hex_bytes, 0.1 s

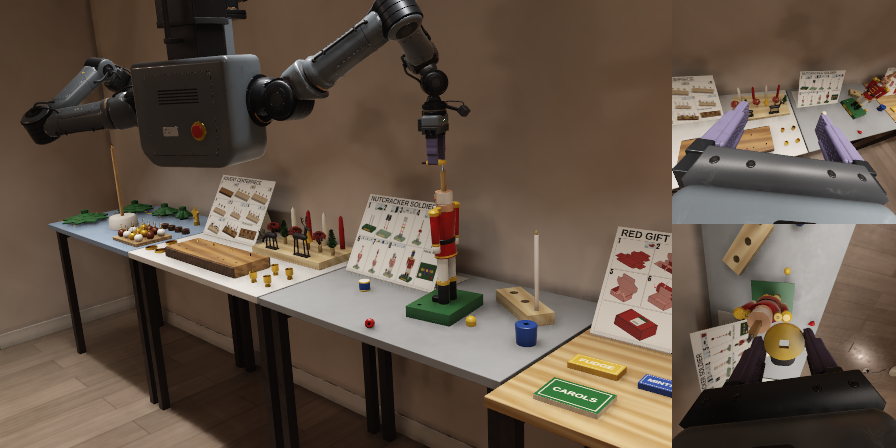R 261 278 1843, 0 100 0, -43 0 -90, 54. L -562 104 2333, 81 48 33, 37 0 -93, 94. Base. Camera 1532, -2 23 97, 100 7 0

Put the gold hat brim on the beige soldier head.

80875380C7FF7FF81986C800800800800800800000800800800
